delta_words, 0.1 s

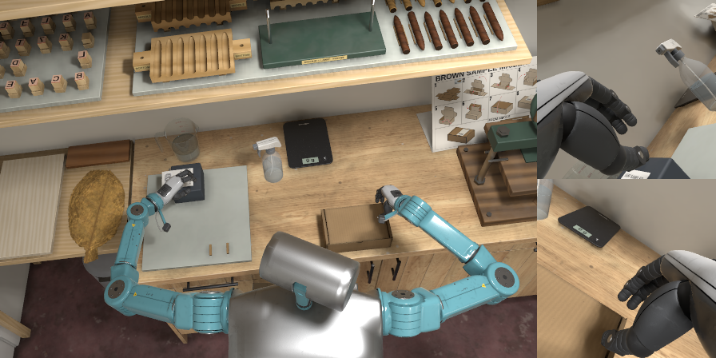R 241 1515 827, -22 97 6, -8 -7 99, 39, tips 15 20 124, 21 74 125, 4 74 125. L -394 1526 949, 41 74 52, -46 67 -58, 28, tips 15 -25 124, 21 -68 125, 4 -68 125. Base. Camera 1676, -7 84 53, 100 8 0

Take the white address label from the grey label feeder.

R left 1 tipaway 0 open 1t500500500i500500501m500500500 L left 1 tipaway 0 close 1t500500500i501500500m500500501 B492558488
